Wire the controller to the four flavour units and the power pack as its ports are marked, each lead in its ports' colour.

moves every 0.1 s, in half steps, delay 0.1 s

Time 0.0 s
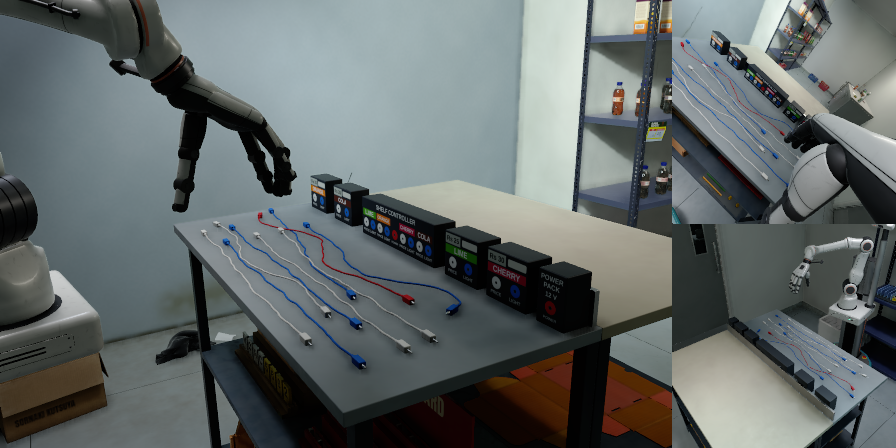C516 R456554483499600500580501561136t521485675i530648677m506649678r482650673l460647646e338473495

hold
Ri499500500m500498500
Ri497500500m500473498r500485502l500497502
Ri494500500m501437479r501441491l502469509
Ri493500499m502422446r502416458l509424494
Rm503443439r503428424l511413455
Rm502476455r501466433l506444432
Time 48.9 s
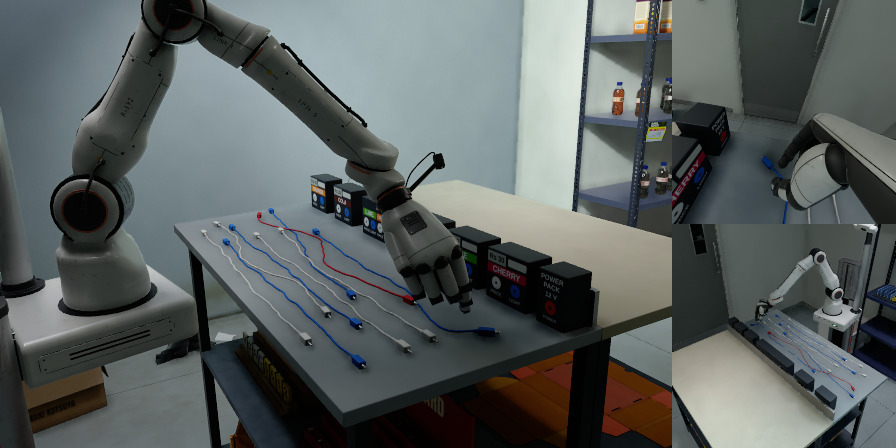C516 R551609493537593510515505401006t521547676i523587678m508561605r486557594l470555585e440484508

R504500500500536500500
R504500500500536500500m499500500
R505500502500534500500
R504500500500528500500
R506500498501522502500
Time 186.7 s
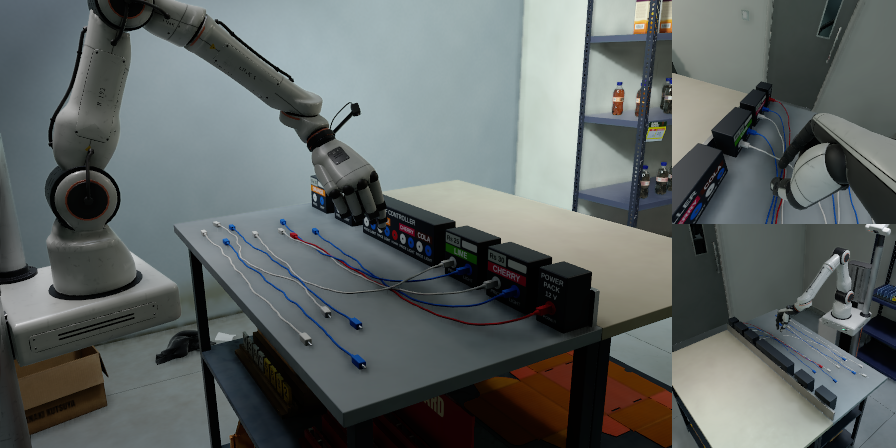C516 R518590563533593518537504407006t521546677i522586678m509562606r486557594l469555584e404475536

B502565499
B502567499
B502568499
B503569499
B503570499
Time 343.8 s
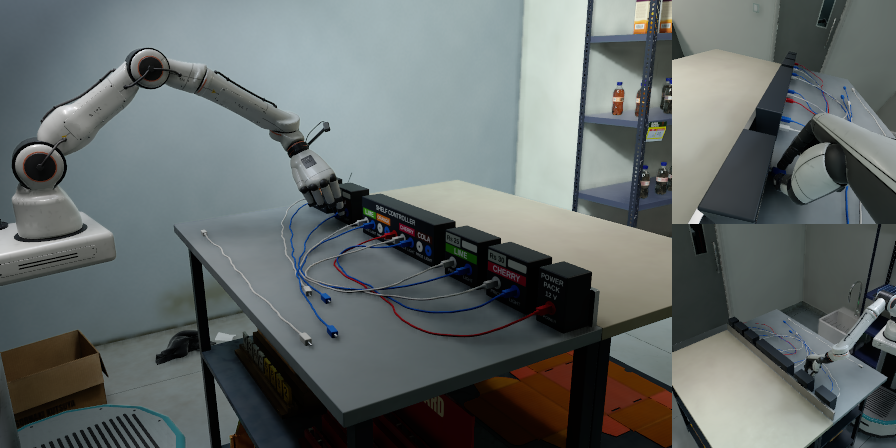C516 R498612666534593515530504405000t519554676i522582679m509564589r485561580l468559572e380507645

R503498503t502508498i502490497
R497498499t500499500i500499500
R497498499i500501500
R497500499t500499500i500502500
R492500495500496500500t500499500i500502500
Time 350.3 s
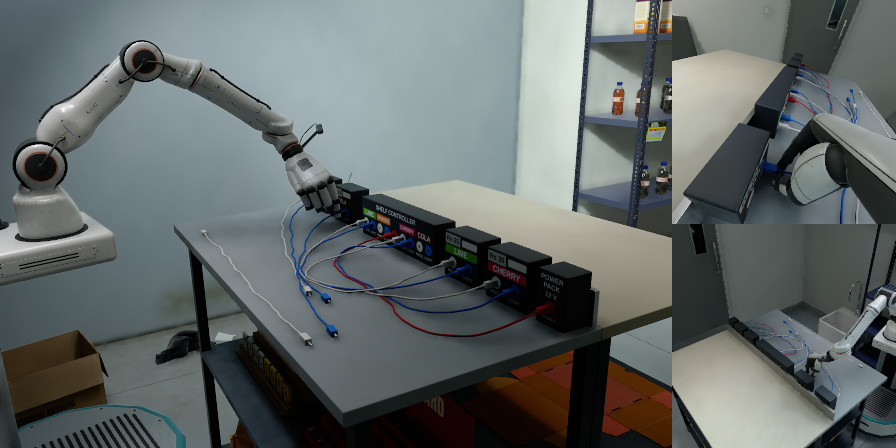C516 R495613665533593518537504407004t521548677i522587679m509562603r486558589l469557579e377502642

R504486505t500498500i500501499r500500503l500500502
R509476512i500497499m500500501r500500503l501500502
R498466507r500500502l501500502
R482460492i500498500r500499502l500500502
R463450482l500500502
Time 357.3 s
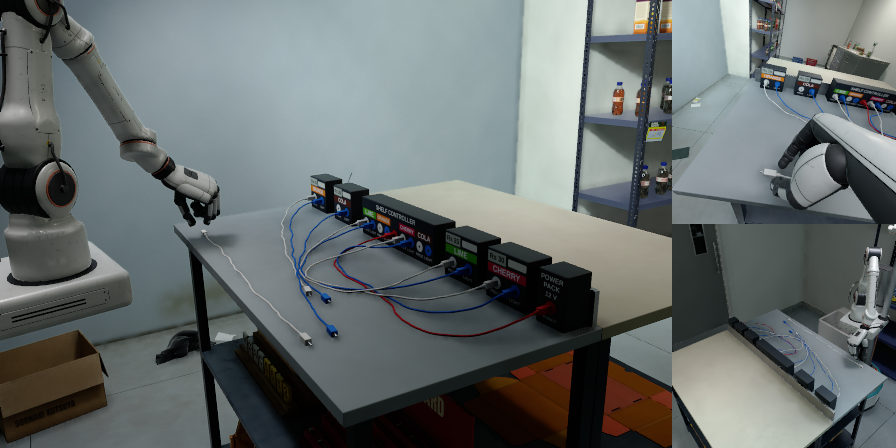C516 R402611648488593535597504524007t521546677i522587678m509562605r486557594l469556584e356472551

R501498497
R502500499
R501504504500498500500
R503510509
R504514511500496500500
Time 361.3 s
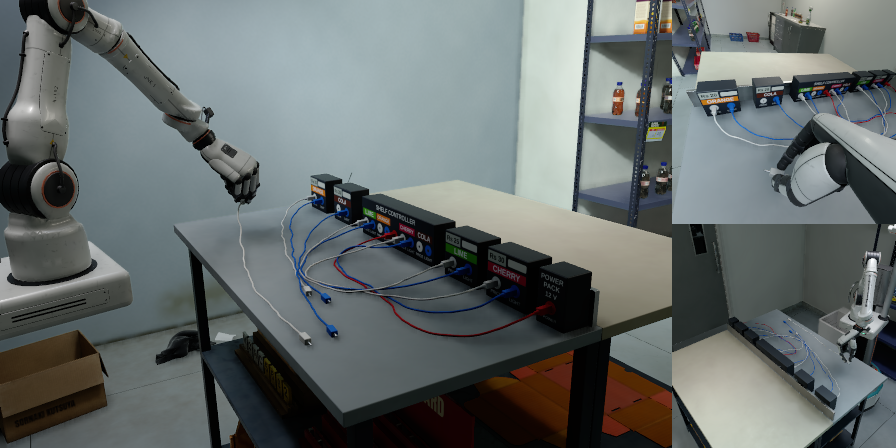C516 R435598659497592540594517469000t522552676i523581678m510564589r486561580l469559572e365476564

R560498512502538506500
R562500513502538506500
R562502513502536506500
R562504513504536505500
R562506513503536503500
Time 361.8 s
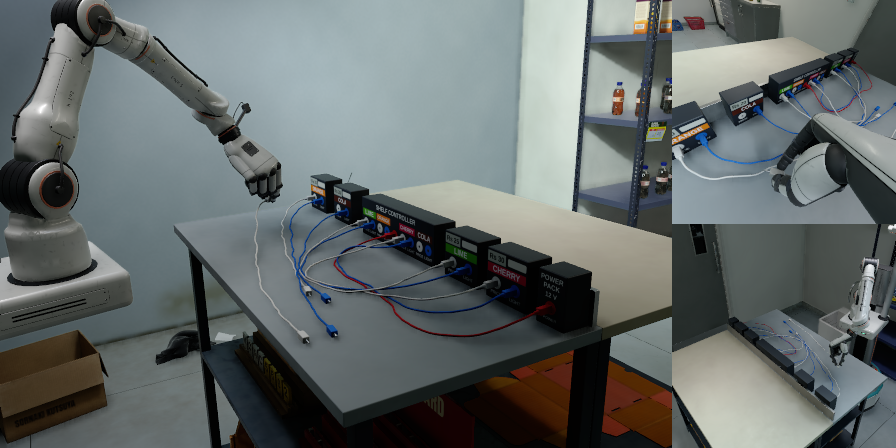C516 R453599663506591541576523439000t522552676i523581678m510564589r486561579l468559572e374482576

R565508514503538503500
R568514515506538504500
R568518515506536504500
R570522516506536504500
R570528521507534502500
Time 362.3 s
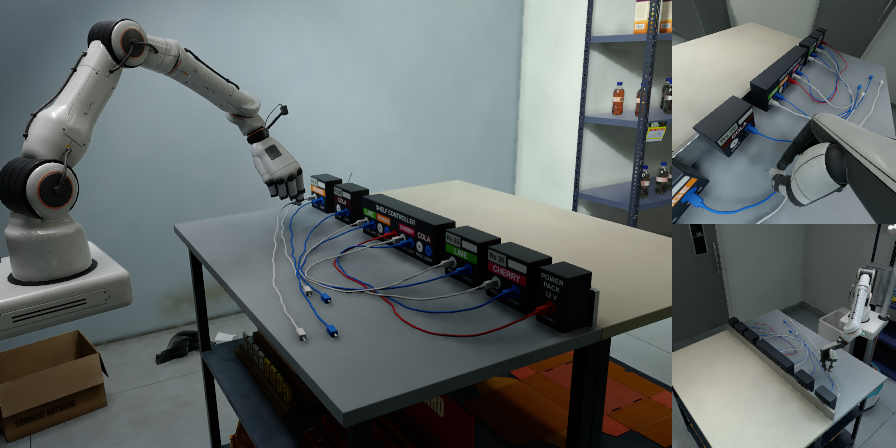C516 R470603667515590541552528419000t521552676i523581678m510564589r486561579l468559572e384492587

R562532517506526500500
R551532515504518500500
R534526511503510501500
R522518507
R510508503501500497500
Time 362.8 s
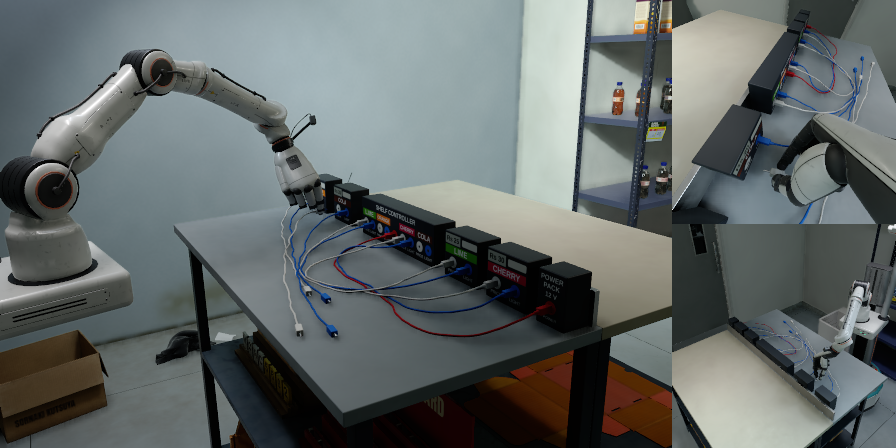C516 R484611672521589540535531412000t521552676i523581678m510564589r486561579l468559572e395508596

Rt502508498i501492498
Rt501505499i500496499
Rm500499501r499500501l501500501
Rm500499502r500499502l501500502
Rm500499503l501499502
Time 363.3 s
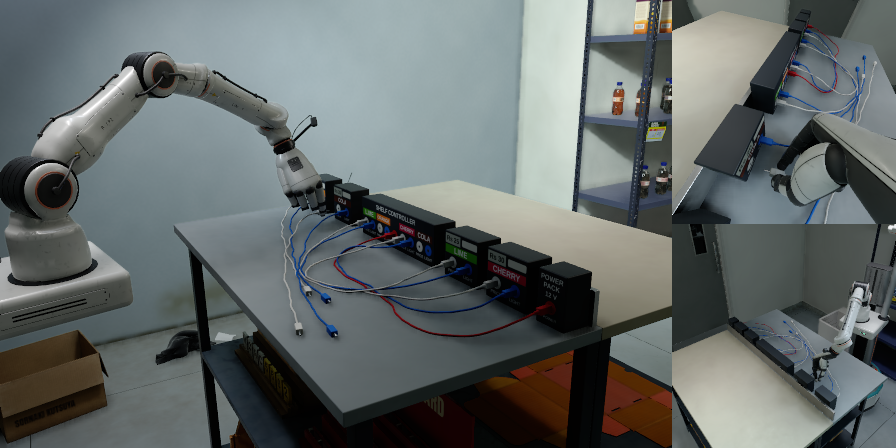C516 R485612672522589540535531412000t522551676i523582678m510564590r486561580l469559573e396509597

R509496501500502500500
R517496506500506500500
R522498509502508499500
R520498508502508499500i501494498l501500501
R517496504t501507498i501493498m499500499l501501500
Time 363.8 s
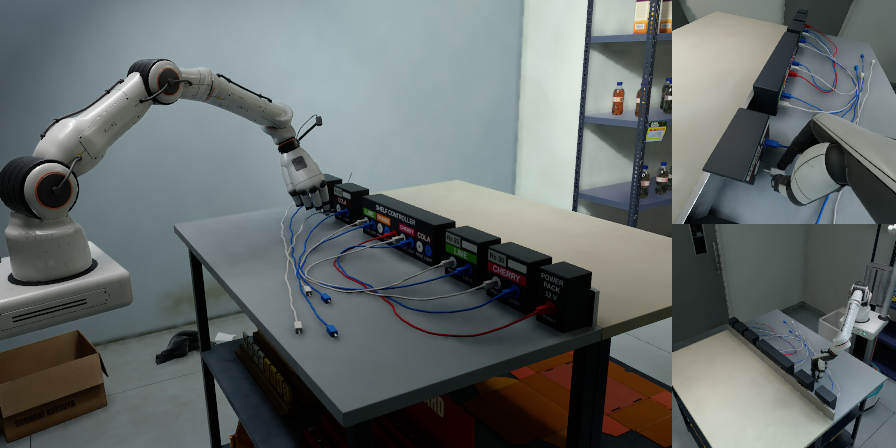C516 R489612674524589539530532410000t522551676i523582678m510563592r486560582l469558574e398515599

R512496504t501506498i501494498r499501499
R509498501t501505499
R506498500
R504498500i501495499m500500501r500499501
R504498500t501506498l501499501
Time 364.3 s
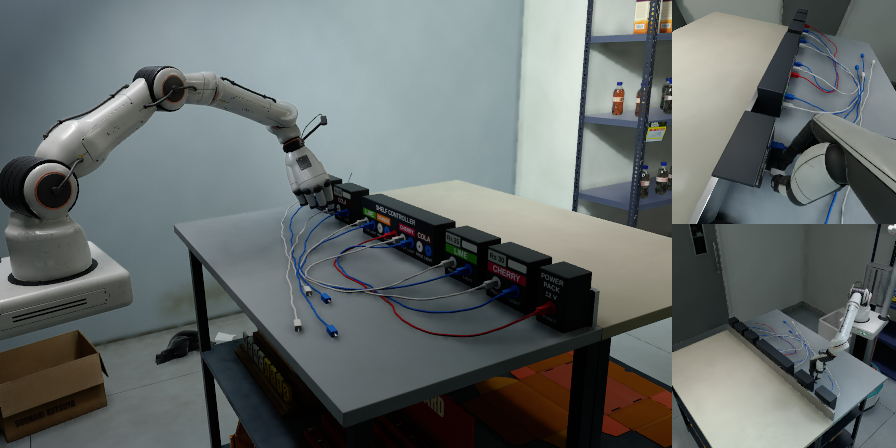C516 R492612675524589539530532410000t522551677i523581678m509563592r485561581l469559574e400518600

hold
Rt501507498i500493498
Ri501491497m500500499r500501498l500501499
Rt501508498i501490497m500500498l500501498
Rt502512497i502487496
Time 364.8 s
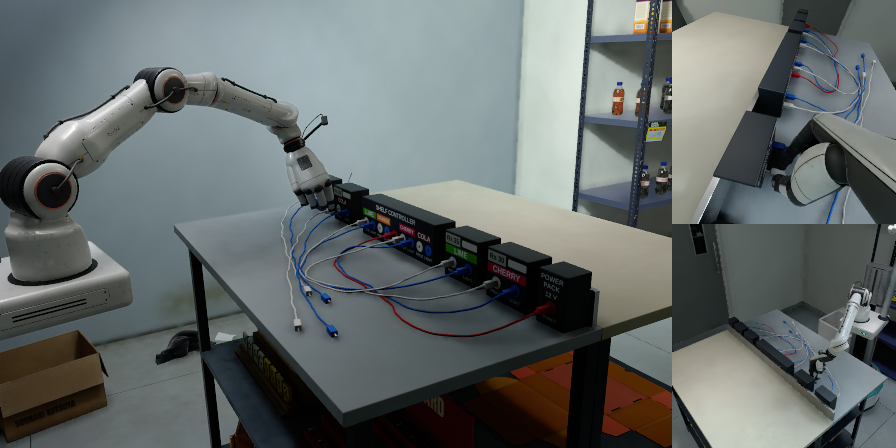C516 R492612675524589539530532410000t521552676i523581678m509563592r486560581l469559574e400518601

Rt503518494i503483493
R502498499i503482493m500501499r500501499
R503500501t503519494i503482493
R505500502m500500499
R506500504m500500499
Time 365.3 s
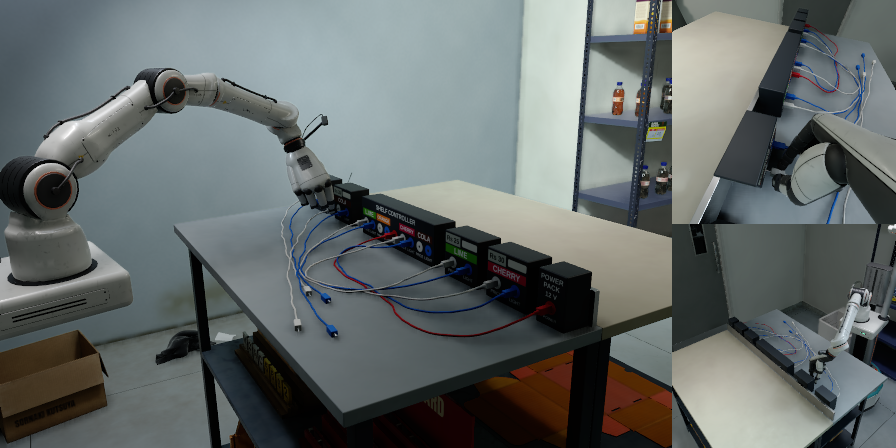C516 R492612676524589539530532410000t521553676i523581678m509564590r486561580l469559573e400519601

R508500504
R508500505
R510498505
R511498507
R513498506
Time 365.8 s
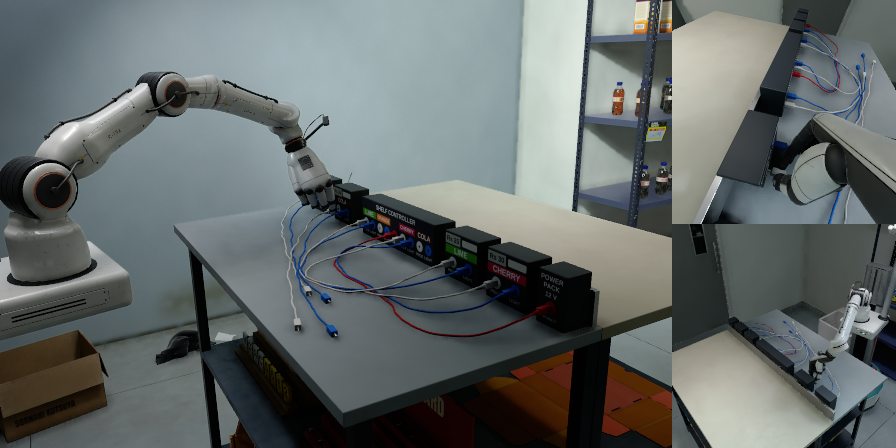C516 R493612677524589539530532410000t520554676i522582678m509564589r486561580l469559573e401521602

Rt505516495
Rt503517494
hold
hold
R502500499t502508498i502490497
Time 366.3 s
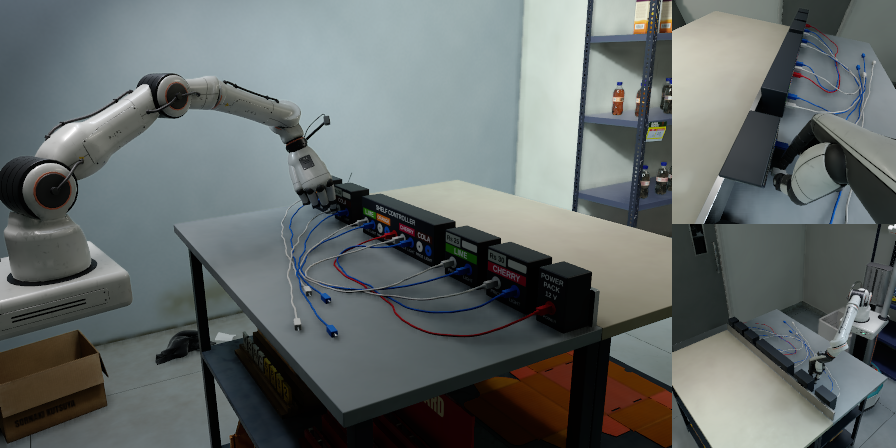C516 R493612677524589539530532410000t519554676i522582678m509564589r486561580l469559573e401521602

R497498497t501500500i500499500
Rt500499500i500501500
R499498498t500499500i500502500
R492498495500496500500t500498500
R486500490500494500500i500501500
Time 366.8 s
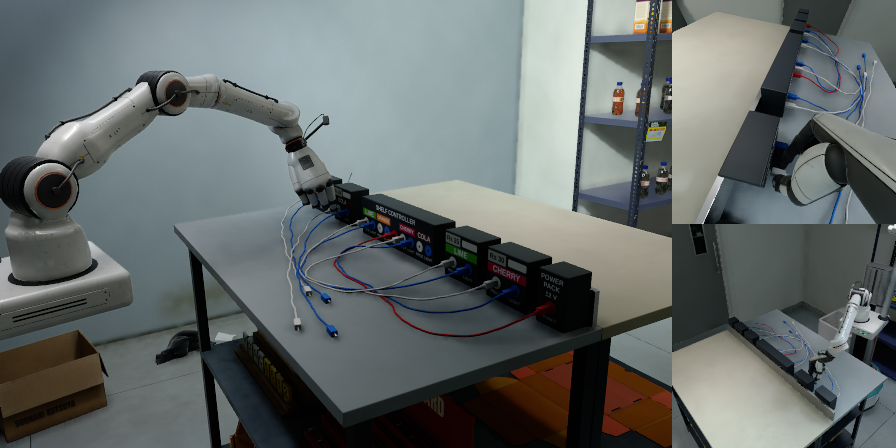C516 R493612676524589540531532410002t520552676i523585678m509564589r486561580l469559573e400519601

R481500488500492500500
R481500490500492500500
R486504492
R493510494t500499500m500500503r500499502l500499502
R496506495t501498500m500498509r500500505l501498505
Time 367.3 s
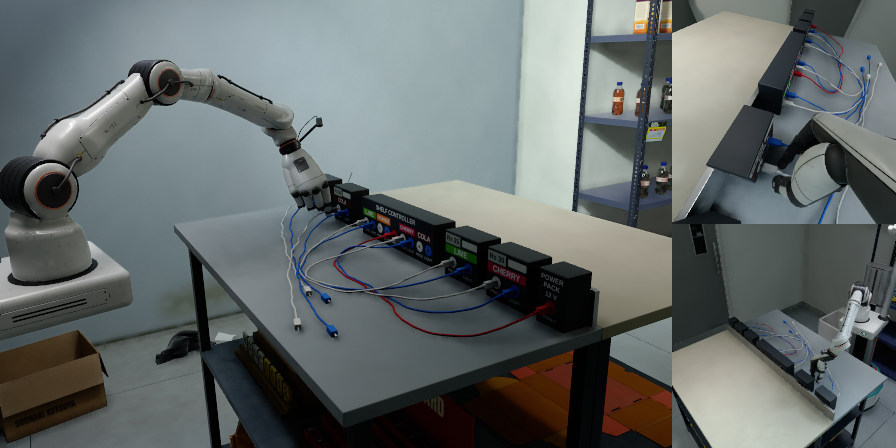C516 R489613675522589541536531412003t520550676i523585678m509564589r486561580l469559573e398514599

Rm500499506r500499506l500498504
Rt501498500m500499509r500499504l501498507
Rm500499507r500496506l501499506
Rt501502501i500496500m499499509r500497508l501499507
Rt500504501i500494500
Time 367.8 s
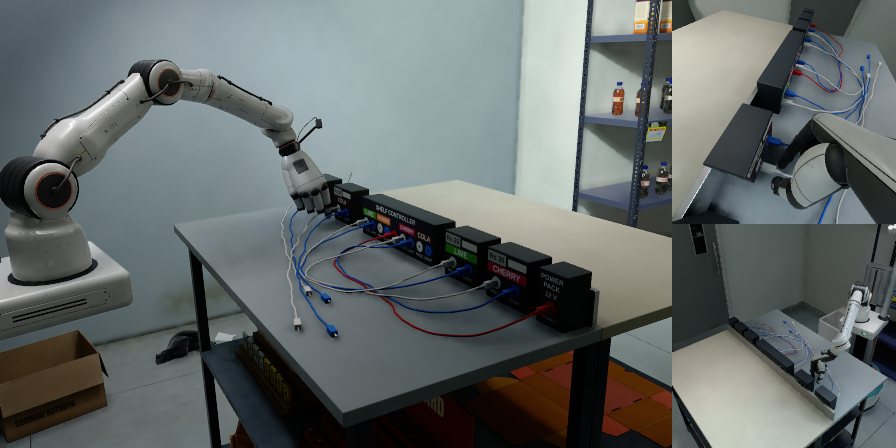C516 R488614674522589540535531412004t521548676i523585679m509561603r486557590l470556583e398514599

Rt500505500i500494500
Rt500506500i500494500
Rt500506500i501494500
Ri501494500
Rt501504498i501494498
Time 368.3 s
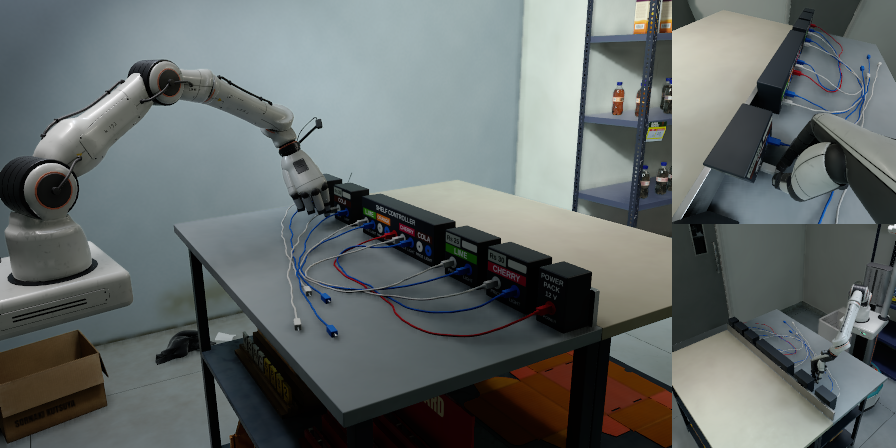C516 R488614674522589540535531412000t521554678i523578680m508562606r486557594l470555585e398514599

Rt501513496i502485495m501500497r500501497l501500497
Rt502521493i503479492m501499495r500500496l501500496
R500498500t502525492i504478492r500500496l501501496
Rt502526492m500500495r500500496l501501496
Rm500500495r500500496l501501496
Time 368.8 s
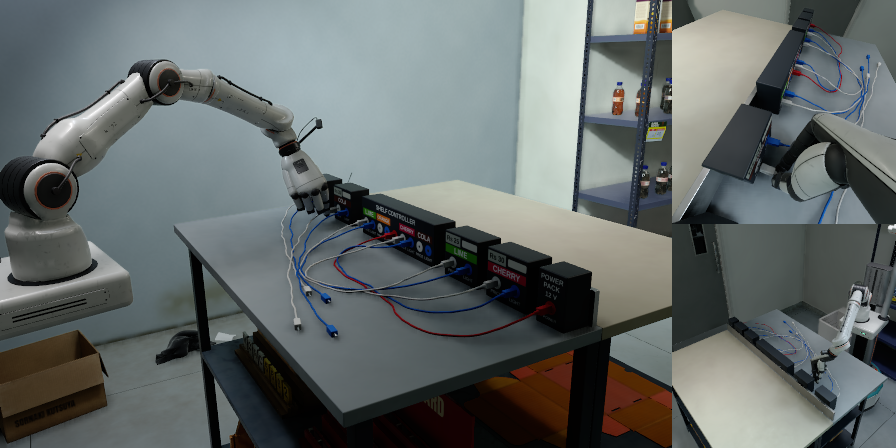C516 R488614674522589540535531412000t521553678i524574678m509561600r486557589l470556580e398514599

R501496502i503478492r500501496
R503496503t502526491m500500496r500501496l500501497
R505494502m500500496r499501496l500501497
R506492504
R509492507m500501496r499501497l500501497
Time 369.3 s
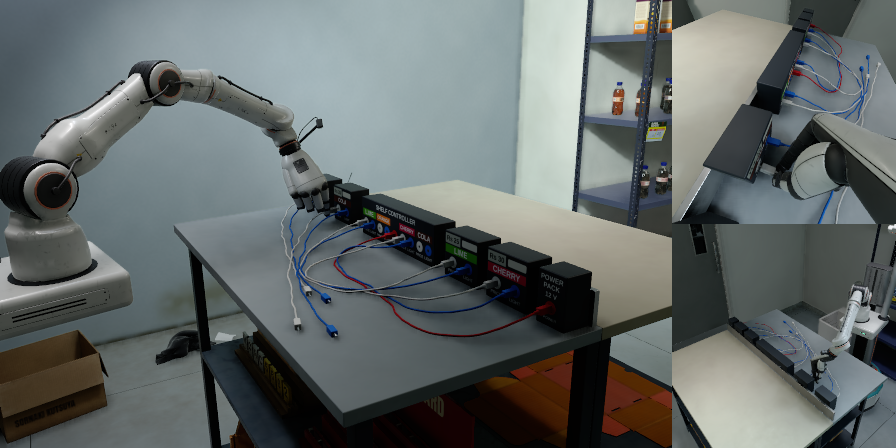C516 R489614674522589540535531412000t520554678i523575679m509561594r486558583l470558576e398514599

R512492508
R514490510
R515490511m500502498r500502498l500501499
R516490513
R516488513
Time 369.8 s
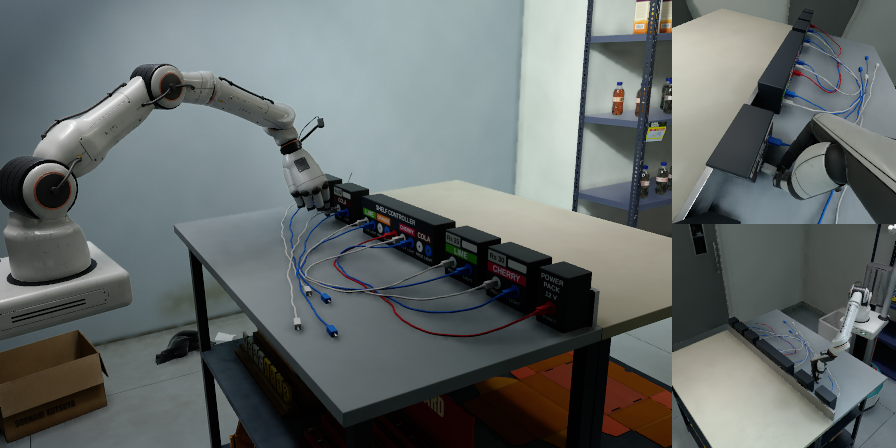C516 R489613675521590539534531411000t519555678i523576679m509564590r486560580l469559573e399516600

R518488513
R521488511
R523490511
R523492511
R524494512
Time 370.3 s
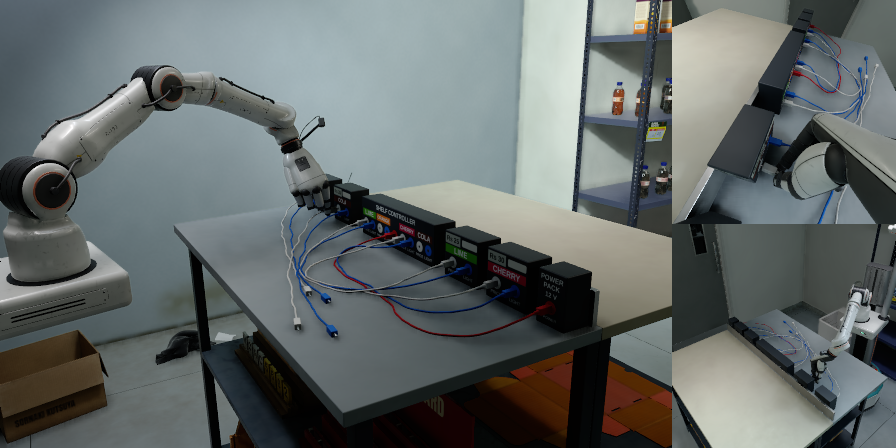C516 R489613675521590539534531411000t518556677i523577679m509564589r486560580l469560573e399517600

R523494515
R523492517
R524490519
R525490516
R526492514
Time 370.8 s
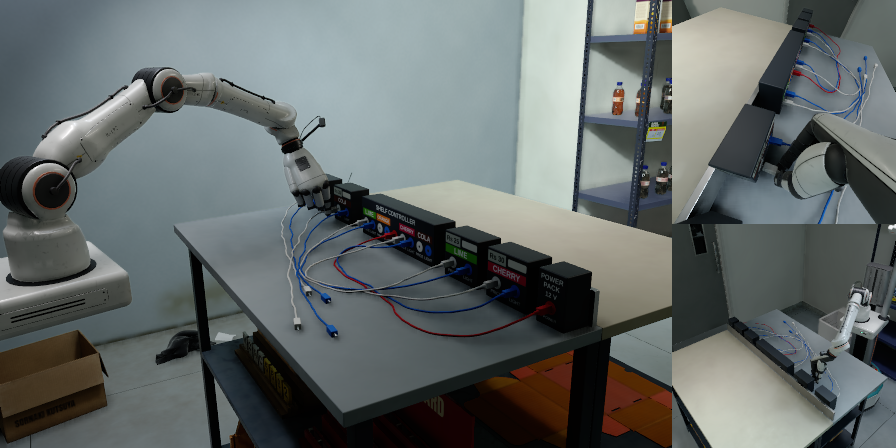C516 R489613675521590539533531411000t518557677i523578680m509564589r486560580l469560573e400518601

hold
hold
R525490516
R524490519
R525488516
R528488511
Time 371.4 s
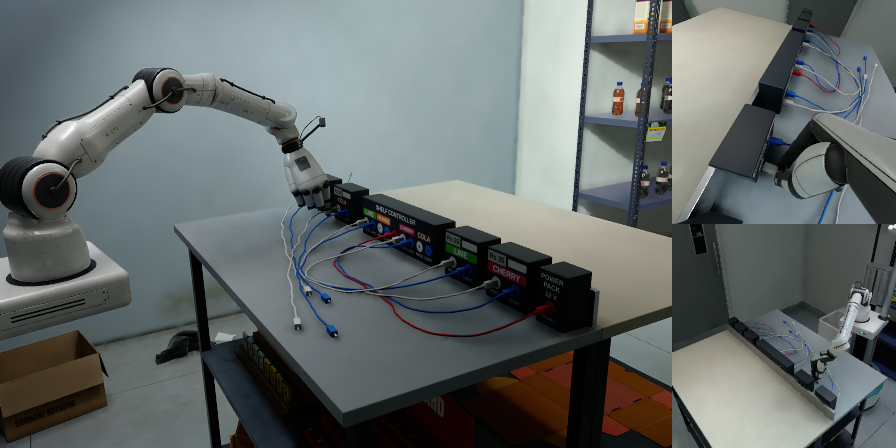C516 R489613676521590539533531411000t518558677i523578680m509564589r486560580l469560573e400518601

R529492508
R520498508
R518498513
R516498515
hold
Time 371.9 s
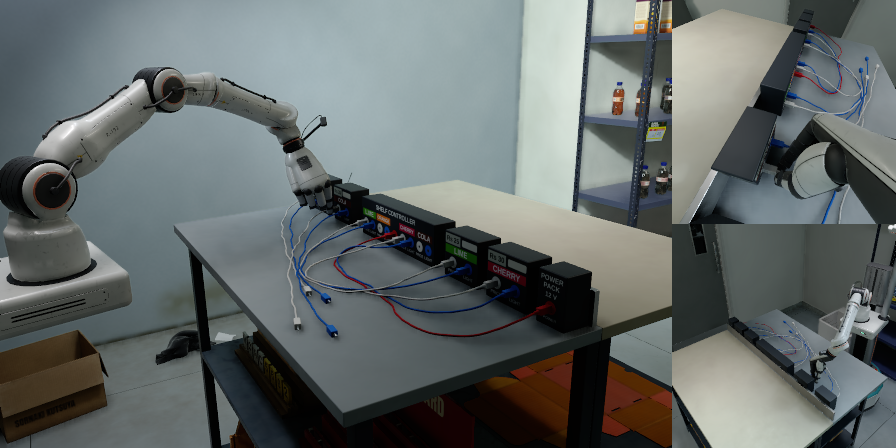C516 R491613675521590539534531411000t518558677i523578680m509564589r486560580l469560573e400518601

R518496513
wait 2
R508496504t505518494i504476492m500500501r500501501
R499498496t504507497i501493498m500498507r500498503l500500503
R497498497t504494499i500503498m500497511r500498507l502496507
Rt503490500i500505498m500499509r500497512l502495508
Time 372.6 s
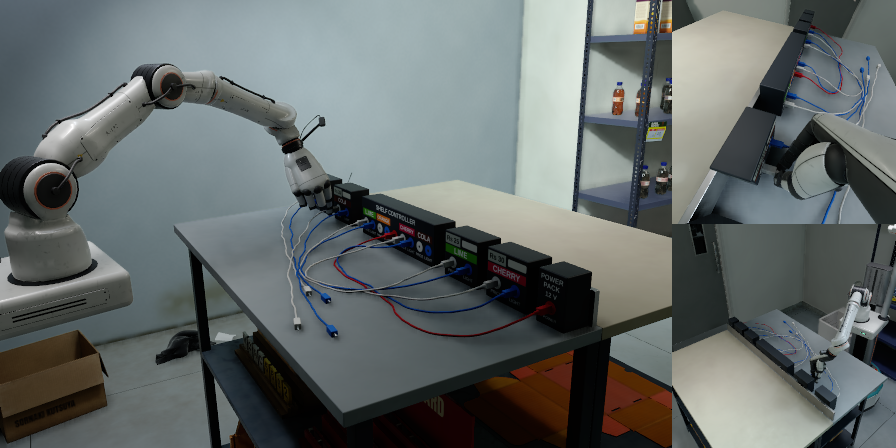C516 R490613675522589540535531412000t519555677i523578680m509562596r486558583l469558576e399515600

R499496498t503489500i499510498m499501509l501497508
R501492497t501492500i499510498m500500503
R507484502t500498500i499507500m500500503r500500503l500500502
R510474503i500501501m500499502l500500502
R503464484500504500500i500498501
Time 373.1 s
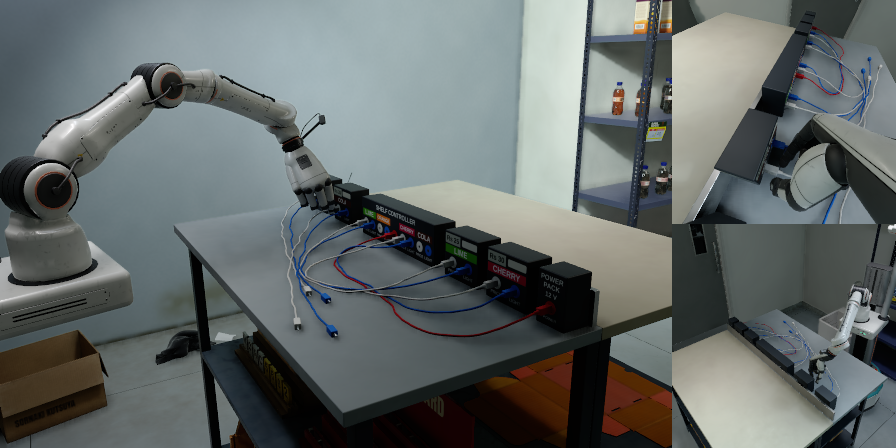C516 R491610676522589540535531412008t522546677i522589678m509562604r486557594l470555584e399516600

R492458460500510500500
R486458433497518499500
R487462413496524500500
R490470404496528500500
R490478399494532500500
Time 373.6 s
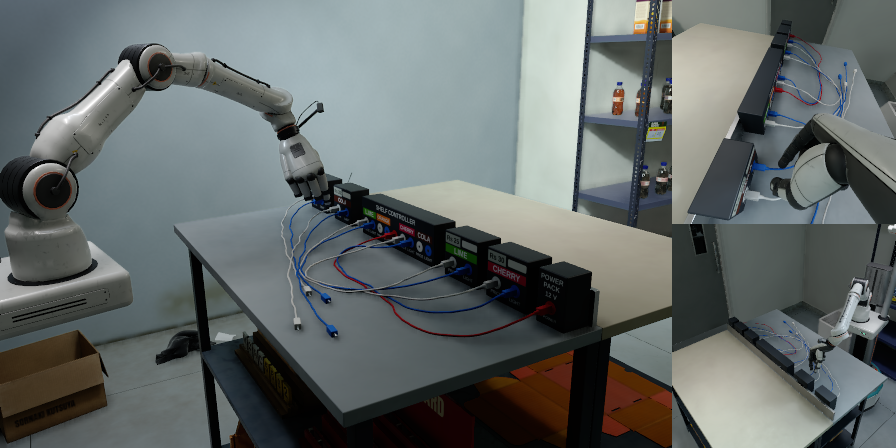C516 R489600658530589534520530407007t521546677i522587678m509561605r486557594l469555585e395502591

R492486398491536499500
R493490402491536499500
R494494404492538501500
R497494405492538501500
R496498410493536503500
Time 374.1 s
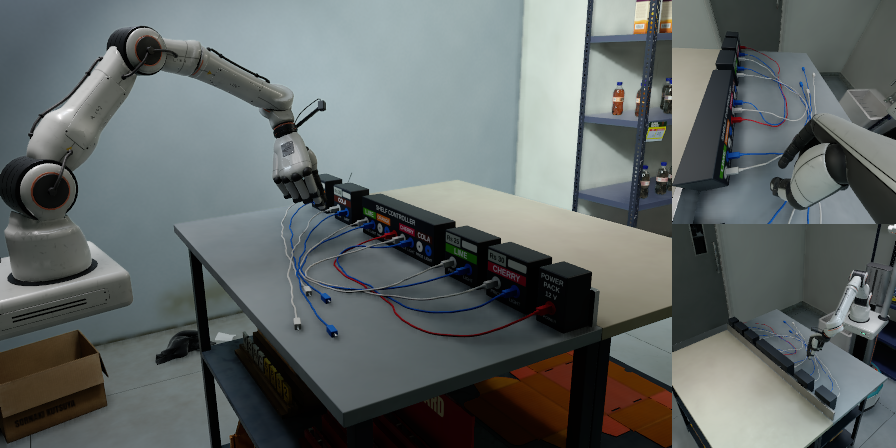C516 R488597631539590518488524404006t521546677i522587678m509561605r486557594l469555585e394496583

R496500410493538503500
R499500411493538503500
R499502413493536503500
R500502415493536503500
R500504415493538503500
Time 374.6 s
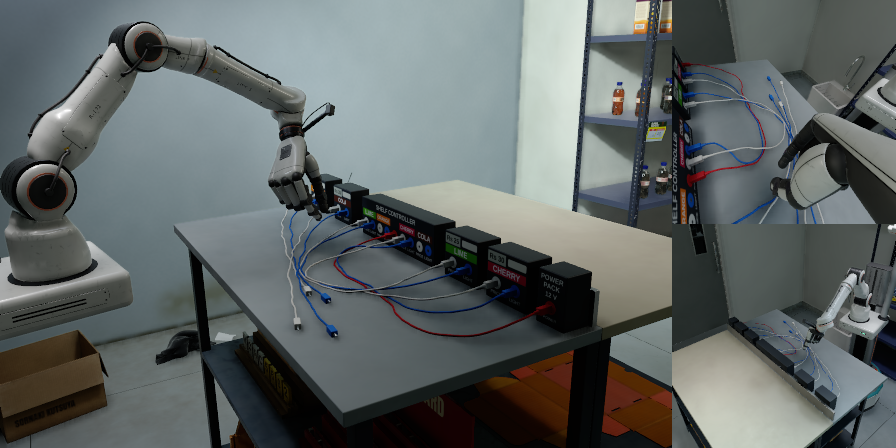C516 R487597606540592499456518412006t521546677i522587678m509561605r486557594l469555585e398494577

R500506415493538503500
R501506412493536505500
R502506409493536505500
R504508409493536505500
R504510407495536504500
